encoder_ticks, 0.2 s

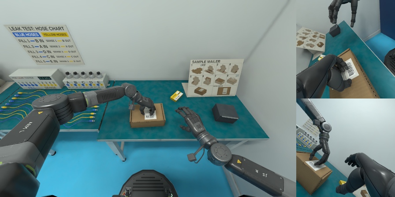R joints -7 59 -37 130 -59 -29 100, 386 -173 173, 68 30 -67, 61 26 74, 80, tips 15 -1 125, 21 94 126, 4 94 126, -13 95 122, -28 96 107. L joints 72 23 -92 76 100 -49 -40, 476 5 92, -5 3 -100, -10 99 4, 30, tips 15 -24 124, 21 -70 125, 4 -69 125, -13 -70 122, -28 -72 109. Torso joints 337. Base. Head 0 47. Camera 77 -1 677, 67 0 -74, 0 -100 0
1966,2724,1628,3522,1374,1715,3189,80,15,-1,125,21,94,126,4,94,126,-13,95,122,-28,96,107,2864,2311,998,2910,3184,1493,1588,30,15,-24,124,21,-70,125,4,-69,125,-13,-70,122,-28,-72,109,337,0,0,2048,2048,2583

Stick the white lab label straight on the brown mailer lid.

1966,2723,1627,3522,1374,1714,3188,80,15,-1,125,21,94,126,4,94,126,-13,95,122,-28,95,107,2862,2312,998,2912,3183,1494,1589,30,15,-24,124,22,-69,126,4,-69,125,-13,-70,122,-27,-73,110,337,0,0,2048,2048,2583
